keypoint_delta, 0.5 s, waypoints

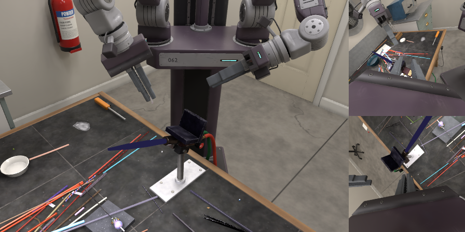R -62 411 657, 40 92 1, -89 39 -23, 4. L 107 390 689, -86 51 1, 33 54 77, 29. Camera 693, 0 59 81, 100 -1 0

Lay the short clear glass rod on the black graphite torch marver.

R502492501501499503509496504 L450485490513518462507509495
